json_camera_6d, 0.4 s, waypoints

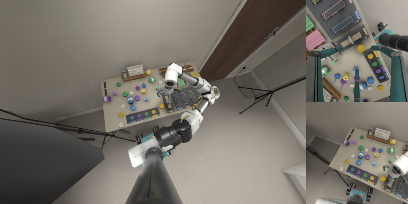R 112 -38 894, 1 36 93, -70 67 -25, 102, tips 0 -57 200, 50 29 200, -50 29 200. Camera 1015, 0 -36 -93
{"arm": {"position": [0.112, -0.038, 0.894], "rotation": [0.713, 0.653, -0.256, -0.701, 0.668, -0.251], "gripper": 0.102, "thumb": [0.000, -0.057, 0.200], "index": [0.050, 0.029, 0.200], "middle": [-0.050, 0.029, 0.200]}}

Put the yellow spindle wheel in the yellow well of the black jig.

{"arm": {"position": [-0.011, -0.003, 0.901], "rotation": [0.829, 0.521, -0.201, -0.559, 0.773, -0.300], "gripper": 0.067, "thumb": [0.000, -0.038, 0.200], "index": [0.034, 0.020, 0.200], "middle": [-0.034, 0.019, 0.200]}}
